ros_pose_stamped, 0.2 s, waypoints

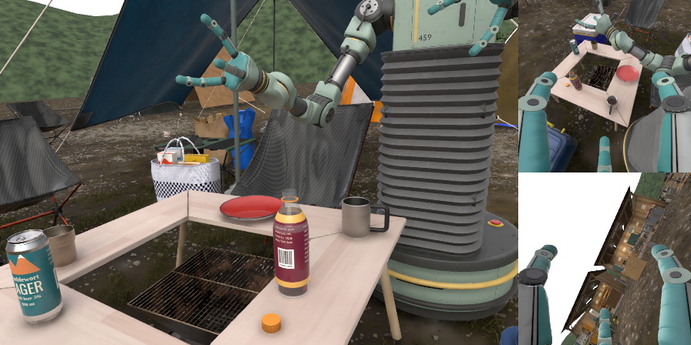R 708 -410 853, 88 -28 38, 42 8 -91, 142, tips 0 -82 147, 71 41 147, -71 41 147. L 405 54 898, 36 -75 -55, -69 -61 38, 142, tips 0 82 147, 71 -41 147, -71 -41 147. Camera 1338 114 796, -82 -51 -26, -52 85 -6
right_pose: {position: {x: 0.7075, y: -0.4097, z: 0.8530}, orientation: {x: -0.283, y: 0.478, z: -0.618, w: 0.557}}
right_gripper: {position: 0.1421}
right_thumb: {thumb_x: 0.0000, thumb_y: -0.0818, thumb_z: 0.1467}
right_index: {index_x: 0.0707, index_y: 0.0408, index_z: 0.1467}
right_middle: {middle_x: -0.0708, middle_y: 0.0409, middle_z: 0.1467}
left_pose: {position: {x: 0.4053, y: 0.0535, z: 0.8977}, orientation: {x: 0.834, y: -0.281, z: 0.332, w: 0.340}}
left_gripper: {position: 0.1421}
left_thumb: {thumb_x: 0.0000, thumb_y: 0.0820, thumb_z: 0.1466}
left_index: {index_x: 0.0711, index_y: -0.0410, index_z: 0.1465}
left_middle: {middle_x: -0.0711, middle_y: -0.0411, middle_z: 0.1465}

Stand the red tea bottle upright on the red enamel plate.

right_pose: {position: {x: 0.7150, y: -0.3653, z: 0.8272}, orientation: {x: -0.439, y: 0.373, z: -0.628, w: 0.523}}
right_index: {index_x: 0.0707, index_y: 0.0408, index_z: 0.1468}
right_middle: {middle_x: -0.0707, middle_y: 0.0408, middle_z: 0.1468}
left_pose: {position: {x: 0.4054, y: 0.0535, z: 0.8976}, orientation: {x: 0.834, y: -0.281, z: 0.332, w: 0.340}}
